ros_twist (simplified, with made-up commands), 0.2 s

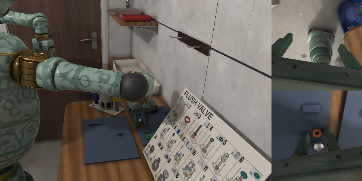R 413 -454 20, 0 0 -100, -79 62 0, 36. L 456 161 201, 0 0 -100, 0 -100 0, 110. Base. Camera -426 -845 594, 82 41 -40, 46 -89 3

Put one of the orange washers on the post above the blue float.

right_twist: {linear: {x: -0.002, y: 0.002, z: 0.002}, angular: {x: 0.00, y: 0.00, z: 0.00}}
right_gripper: {position: 0.016}
left_twist: {linear: {x: 0.000, y: 0.000, z: 0.000}, angular: {x: 0.00, y: 0.00, z: 0.00}}
left_gripper: {position: 0.110}
cmd_vel: {linear: {x: 0.000, y: 0.000}, angular: {z: 0.00}}
